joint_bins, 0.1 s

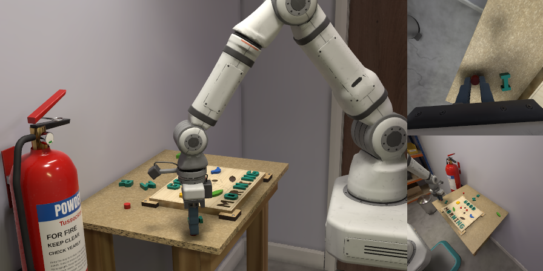R joints -30 32 115 0 33 6, 473 236 20, 0 0 -100, 40 -91 0, 17. Torso joints 502. Base. Camera 92 1282 579, 30 -91 -29, -95 -31 -3

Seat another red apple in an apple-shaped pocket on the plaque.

128 126 128 128 130 128 0 128 128 128 128
